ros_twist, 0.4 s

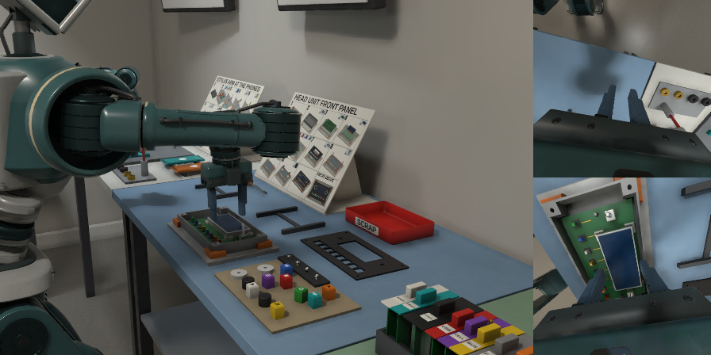R 417 -90 62, 0 -1 -100, 98 -20 1, 61. L 401 353 130, -1 0 -100, 19 98 0, 23. Base. Camera -311 -1129 507, 61 75 -27, 78 -63 0

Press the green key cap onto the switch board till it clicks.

right_twist: {linear: {x: -0.040, y: -0.156, z: 0.053}, angular: {x: 0.00, y: 0.01, z: 0.15}}
right_gripper: {position: 0.044}
left_twist: {linear: {x: 0.000, y: 0.000, z: 0.000}, angular: {x: 0.00, y: 0.00, z: 0.00}}
left_gripper: {position: 0.023}
cmd_vel: {linear: {x: 0.000, y: 0.000}, angular: {z: 0.000}}
